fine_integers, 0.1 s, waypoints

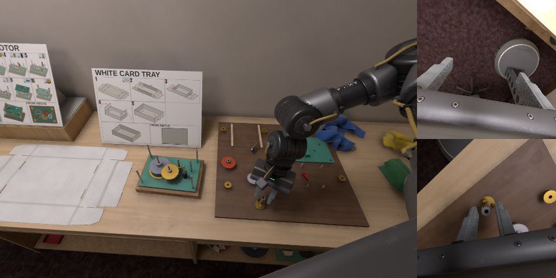R 345 -268 68, -15 15 -98, 71 71 0, 29. L 295 458 312, 0 0 -100, 0 -100 0, 110. Base. Head -17 48. Camera 126 -23 651, 64 -19 -75, -29 -96 0
34475,-26800,6773,-11310,-27214,-1200,2937,29536,45847,31161,31414,5,-3,11000,0,0,0,-2945,8420

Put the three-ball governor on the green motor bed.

34440,-26790,6857,-11307,-27214,-1205,37,29520,45841,31170,31414,5,1,11000,-2,0,3,-3078,8463
